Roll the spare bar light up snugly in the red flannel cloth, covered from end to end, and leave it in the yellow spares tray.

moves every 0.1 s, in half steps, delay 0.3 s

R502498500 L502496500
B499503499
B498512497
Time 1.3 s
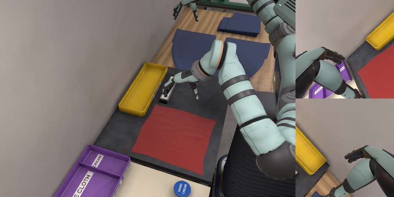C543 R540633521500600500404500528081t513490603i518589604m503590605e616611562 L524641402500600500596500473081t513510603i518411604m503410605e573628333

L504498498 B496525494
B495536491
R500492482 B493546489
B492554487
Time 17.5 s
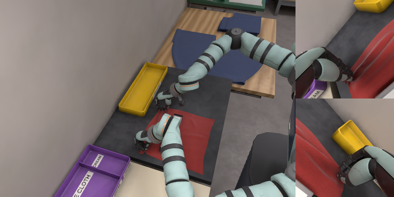C543 R513706451500600500407500537000t513535602i517547604m503548604e591641489 L492706398501600500593499463000t511466606i517458605m504458606e527669316

hold
hold
hold
hold
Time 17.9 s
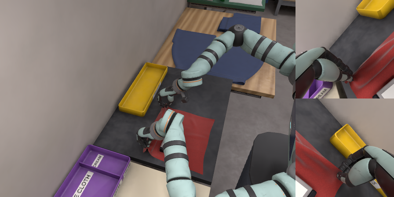C543 R515701450499600500407499537000t513535602i517547604m503547604e592637490 L494700397500600500593500463000t511466606i517458605m504458606e527666315

R515486492 L517484492
R529476487 L531474487
R537476484 L541474484500498500500
R541482484 L546480481
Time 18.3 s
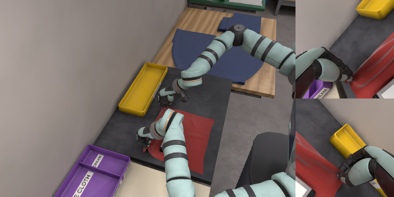C543 R515701450500600500407500537000t513535602i517547604m503547604e592637490 L494700398500600500593500463000t511466606i517458605m504458606e527665315

R543492483500498498500 L548492481
R543502485 L546502483
R537510486 L541512486
R531516487 L533520487
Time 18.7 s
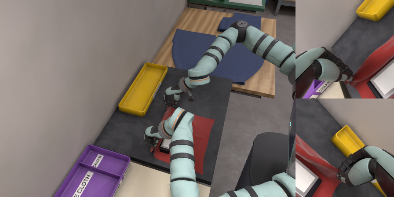C543 R522696447499600500407499537000t513535602i517547604m503547604e594633492 L502695394500600500593500464000t511466606i517458605m504458606e527662311

R525520489 L525522489
R519518492 L521520492
R512510497 L514512497
hold
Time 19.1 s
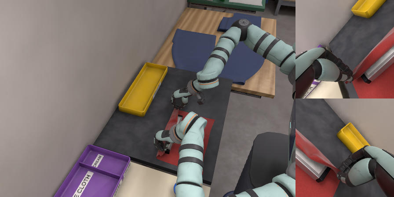C543 R530698444500600500407500536000t513535602i517547604m503547604e596633493 L510697391500600500593500464000t511466606i517458605m504458606e528663308

hold
hold
R504498498 L504498498
R508498497t500499500i500499500m500502500 L508498497t502490497i500505498m499500499
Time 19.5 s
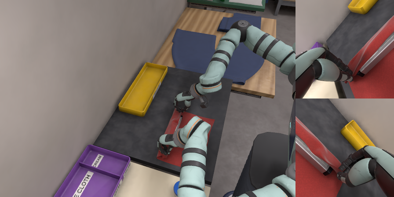C543 R533701443500600500407500536000t513535602i517547604m503547604e596634493 L513702390500600500593500464000t511466606i517458605m504458606e528664307

R514498495t500493502i500504501m500505501 L514498495t502502498i501494500m499492499
R521498492t499489503i500507502m500507502 L521498492t501509499i501486501m500489499
R529500489i500507501 L529500489t502511499i500487500m500488500e503510494
R533502487t500494501 L533500489m500493501
R537502486 L537502486t500504500i500498500
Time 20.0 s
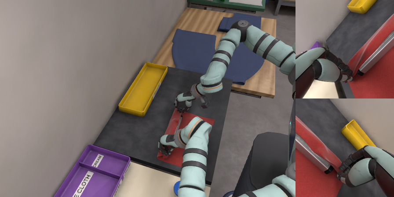C543 R533702443500600500407500536000t513534602i517547604m503548604e596634493 L514702390500600500593500464000t511466606i517457605m504457606e528664306

R537500486 L537502484500502500500
R531496489500492500500 L529496487500508500500i500501500
R523492494500484500500 L521490490500514500500
R521490494498480500500 L521490492500522500500
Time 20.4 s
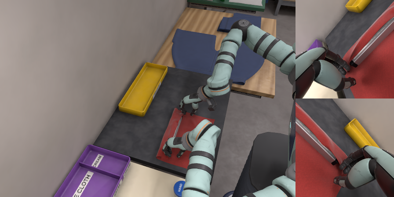C543 R541702440500600500407500536017t513524605i517554605m503554605e597634494 L521702387500600500593500464018t513476605i518444606m503445606e529665305

R525490493498476500500 L523490492500526500500
R527492491500472500500 L523492490500528500500
R525494489500468500500 L523494490500530500500
R525496487500468498500 L525494489500532500500
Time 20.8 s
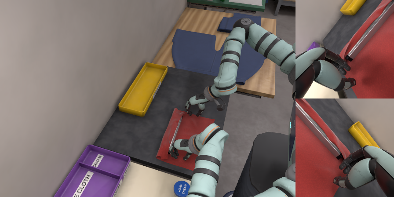C543 R546702438500600500404500526018t513524605i517554605m503554605e600633496 L527702384500600500589500454018t513476605i518445606m503445606e531665300

R527496487500468498500 L525494489500532500500
R527496487500468500500 L525496491500532500500
R527494489500468500500 L525496491500532498500
R525496489500470500500 L525494491500532498500
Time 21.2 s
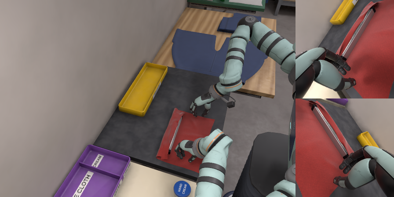C543 R552701436500600500400500504018t513524605i517554605m503554605e605633499 L532701382499600500576501435018t513476605i518445606m503445606e534664294

R525496487498472500500 L523496492500530500500e514506478
R523502490500480500500 L521504492500522500500e519548490
R519510492500488500500 L524510499500514500500e537644526
R515512494500494498500 L518510496e568704557
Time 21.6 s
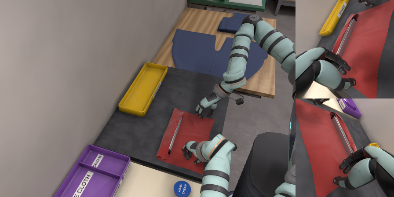C543 R557700434500600500402500482018t513524605i517554605m503554605e610632502 L536700380500600500560500420018t513476605i518445606m503445606e537663288

R510506497 L505506489e559638546
L501502494e524548520
hold
hold
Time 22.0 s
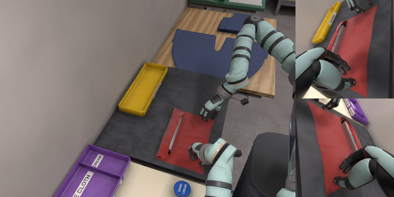C543 R561702431500600500405500469018t513524605i517554605m503554605e612634503 L541702379500600501547501412018t513476605i518445606m503445606e546690292

R499506506t500497500i500504501m500504500 L502506500t500503500i500497500m500497500e511520511
R495512511500498502500t500492500i500508501m500508500 L504514500498498500500t500508500i500492500m500492500e524536516
R495514511 L506514499e521530512
R497512506i500505500m500505500 L504510500e517518504
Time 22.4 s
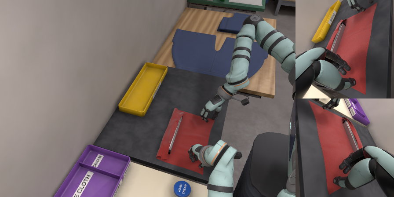C543 R562702431500600500405500469018t513524605i517554605m503554605e612634503 L541702378500600500548500412018t513476605i518445606m503445606e549696294

R498512502 L504510500e512514501
R500510500 L502510500
R502510500 L502510500
R502508500 L502508500
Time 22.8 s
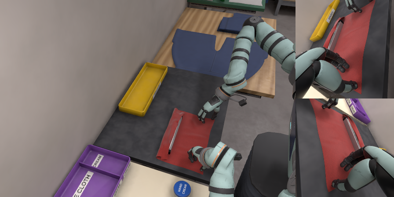C543 R560706433500600500405500468033t513517605i517562606m503562606e613636504 L542706378500600500548500412033t512483605i518438606m503438606e553701296

R498510498 L498508502
R492510497 L495508507
R490510497i501500500 L495508511
R488510497 L493508511m500499500
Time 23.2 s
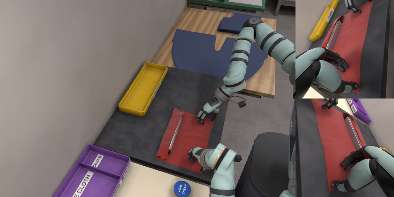C543 R560707433499600500405499468034t512516604i517563606m503563605e612637504 L542707378500600500548500412034t512484605i517437605m503437605e555703296

R488510497t502503500 L493508511t502498500i501497500
R490510499t502505500i500502500 L493508509t502497499m500498500
R494508499i500503500 L495508507t502496499
R496508500t502506500m500502500 Lt501495500i500496501
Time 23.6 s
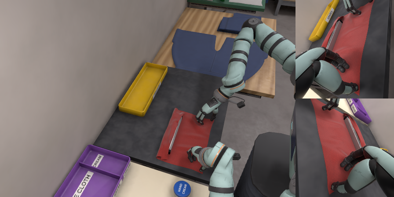C543 R559707433500600500405500468036t512513605i518561605m503562605e610637503 L541707380500600500548500412035t512486605i517439605m503438605e553703298

Rt502507500i500503500 Lt501496500m500498501
Lt501496500i500495501
Rt501505499i500501500 Li500498501
R496508500t501507499i500496500m500498500 L500508502t500495500i500503500m500504500
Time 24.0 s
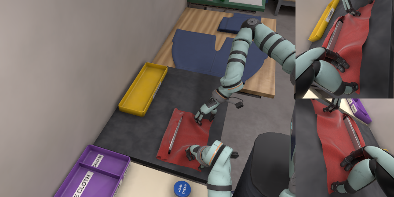C543 R557707432500600500405500468036t512513605i518562605m503561605e609637503 L540707381500600499548499412034t513485604i518440605m503438605e553703299

R494508497t501510498i500494499m500496499 L498508504i500504500
Rt501510498i500494499 L498508504i500504500m500504500
Rt501509499i500495500m500497500 L500508504t500496500i500504500m500504500
R500506500i500496500 Lm500504500
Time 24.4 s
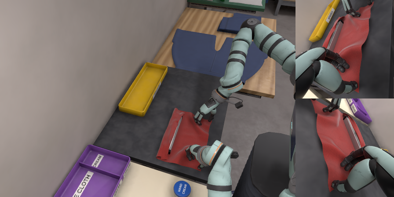C543 R557707432500600500405500468034t513516604i518562605m503562605e609637502 L540707382500600500548500412031t513483604i518440605m503438605e553703299

Rt500504500i500496500m500498500 Lt500496500i500503500m500504500
R502506500t500503500i500496500m500497500 Lt500496500i500503500m500504500
R500506500t500503500i500496500m500497500 Lt500495500i500503500m500504500
Rt500503500m500497500 Li500503500m500504500
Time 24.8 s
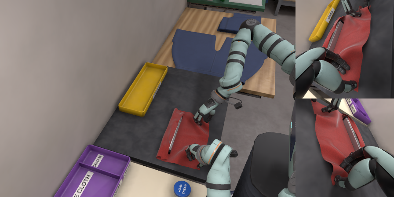C543 R556708432499600500405499468017t514527603i518556604m503558604e608638502 L540707382500600499548500412024t512481604i518445605m503444605e552703300

Rt500503499i500497499m500497500 Lt501499500i500503500m500504500
Rt500503499i500497499m500497500 Li500503501m500504501
Ri500498500 L500508502i500503501m500504501
Li500504500m500505500
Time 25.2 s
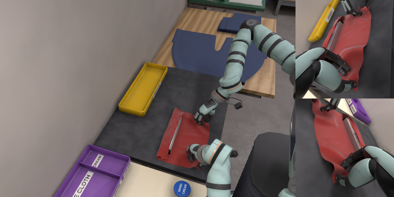C543 R556708431499600500405499468010t514530602i518551604m503554604e608638502 L540707382500600499548499412019t512480605i518448605m503449605e552703300

Ri500499501 Li500505500m500505500
Rt500501501m500500501 Li500504500m500505500
Rt500502500i500499500 Li500504500m500505500
Rt500503500i500499500m500499501 Li500504500m500505500
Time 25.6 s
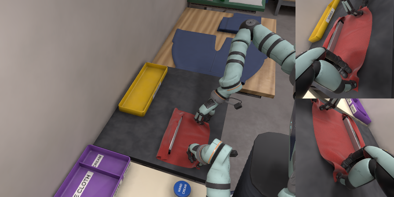C543 R556708432499600500405499468004t514532601i518548603m504551603e608638502 L540707383500600500548500412014t512481604i518453605m503455605e552703300

Ri500498500 Li500504499
Rm500499500 Li500503499
Rt500502500m500499500 Lt501493500i500501500
R500498500t500503499 L500500500t501489498i500502499m500501499
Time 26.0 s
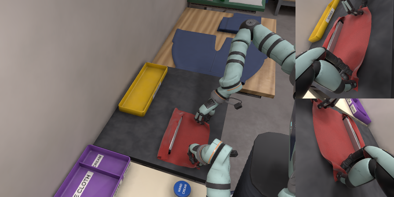C543 R556708432499600500405499468001t514534602i518547603m504549603e608638502 L540707383500600499548499412008t512480604i518459605m503461605e552703300

R500488498i500498499m500499500 L498490502t502486497i499505498m500502498
R496478498m500499500 L496480504t501488497m500503498
R496472500i500497499 L498472502e483488510
R496470500m500499500 L498470502i500505498
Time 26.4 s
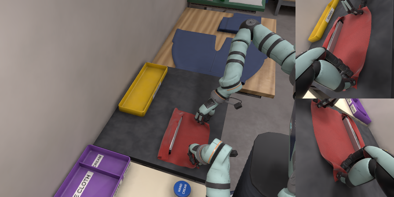C543 R556707432500600500405500468000t514535602i518547604m504548604e608638502 L540707383500600499548499412000t513474604i517462604m504463604e551702300

R494472503 L494470505i500506498
R494480503 L494480503
L498492500t501491498i499507497
Rt500503499
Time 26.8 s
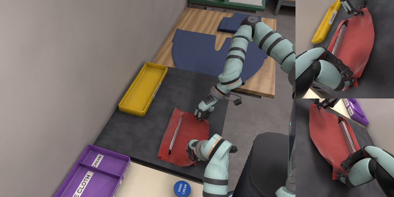C543 R554702432500600500405500468000t514535602i518547604m504548604e609634502 L538702384500600499548500412000t512472604i517461605m503463604e547699302

hold
hold
Lt501490497
hold
R502500500 L502500500
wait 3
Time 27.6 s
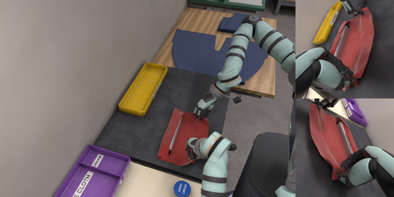C543 R553700432500600500405500468000t514535602i518547604m504547604e609633502 L538700384500600500548500412000t512472604i517461604m503463604e545697302

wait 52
Lm501503499
hold
hold
hold
hold
hold
hold
hold
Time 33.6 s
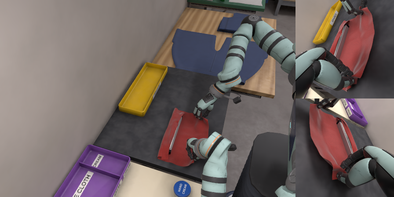C543 R553701432500600500405500468000t514535602i518547604m504547604e609633502 L538701384500600499548500412000t512472604i517461604m504463605e546697302

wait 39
R508510497 L506510495
R514522497 L511520491
R514524499 L513522491
R512520499 L509522493
R508518499 L506518497e524524499
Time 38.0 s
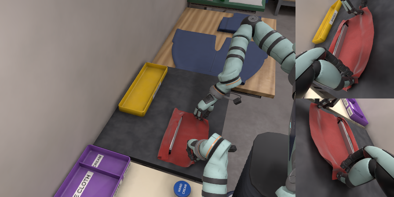C543 R554703432500600500405500468000t514535602i518547604m504547604e609634502 L538703383500600499548499412000t512472604i517462604m504463605e547698302

R504516500 L502514500
R502508500 L502508500
hold
hold
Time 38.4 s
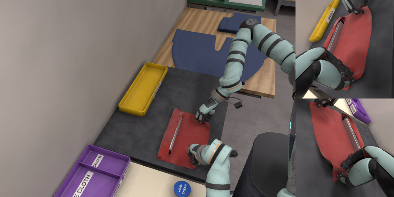C543 R556707432500600500405500468000t514535602i518547604m504547604e609637502 L540707382500600500548500412000t512472604i517462604m504463604e552703300

R500498500 L500498500
hold
hold
hold
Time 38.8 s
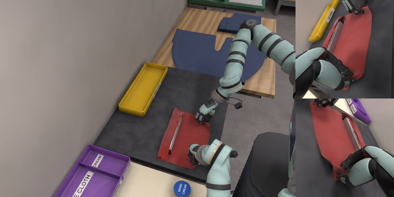C543 R556708432499600500405499468000t514535602i518546604m504547604e609638502 L540707382500600499548499412000t512472604i517462604m504463604e553703300

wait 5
Rt500501500i500499500m500501500 Lt501493498i500503499m500499500
R502502500t499493501i500507501m500507501 L502502498t501501500i501491502m499488502
Rt499484503i500514502m500513502 L502504498t501509500i501480502m499475503
Rt499482503i500516502m500514502 L502504498t501512501i500477501m500480501
Rt500482502i500514501m500513501 Lt500512501i500477500m501483500
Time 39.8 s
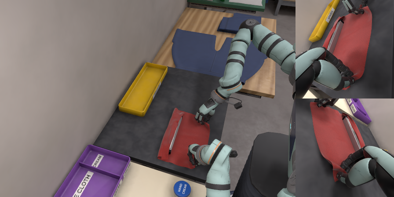C543 R556708432500600500405500468000t514534602i518547604m504548604e609638502 L539707382500600499548500412000t512472604i517462604m504463604e552703300

R500506500t500485500i500510500m500509500 Lt500506500i500479498m501483499
Rt500487500i500507500m500506500 Li500484498m500486500
Rt500489500 Lt499504500i500489498m500489500
Lt499504501i500500501
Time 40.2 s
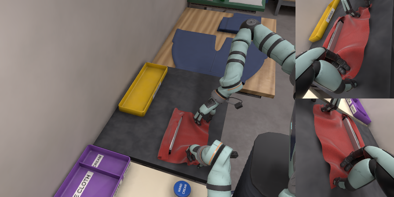C543 R556707431499600500405499468030t513520604i518562605m504562605e609638502 L540707382500600500548500412026t513481604i518442605m504442604e553703300

Rt500503500i500499500m500501500 Lt499504501i500506502m500497501
Rt501510500i500496500m500498500 Lt499505501i500507502m500500501
Rt501514499i500493500m500497500 Li500506501m500502502
Lt500501500i500500501m500497501
